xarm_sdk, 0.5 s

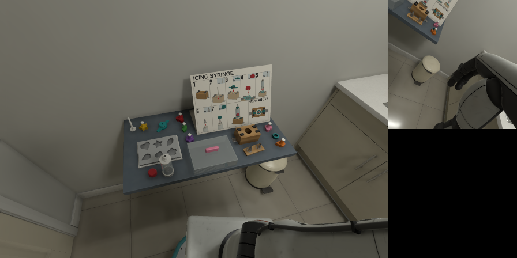R 41 -463 215, 6 -11 -99, 100 5 5, 89, tips 22 4 177, 33 113 178, 9 117 178, -14 57 94, -31 56 85. Base. Head 2 50. Camera 16 157 719, 65 2 -76, 3 -100 0
arm.set_servo_cartesian([41.4, -463.0, 214.5, 176.9, 6.5, 92.5])
arm.set_gripper_position(557)
arm.move_thumb(21.7, 4.2, 176.6)
arm.move_index(33.2, 112.8, 178.1)
arm.move_middle(8.6, 116.8, 178.0)
arm.move_ring(-14.2, 56.8, 94.4)
arm.move_little(-30.6, 55.6, 85.1)
base.move(0.0, 0.0, 0.0)
head.move(1.7, 49.5)

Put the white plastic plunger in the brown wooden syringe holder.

arm.set_servo_cartesian([166.6, -446.3, 192.9, 173.7, 11.4, 94.8])
arm.set_gripper_position(276)
arm.move_thumb(21.6, 28.0, 176.6)
arm.move_index(33.2, 88.9, 178.2)
arm.move_middle(8.6, 92.7, 178.0)
arm.move_ring(-14.3, 56.9, 94.1)
arm.move_little(-29.8, 55.4, 85.6)
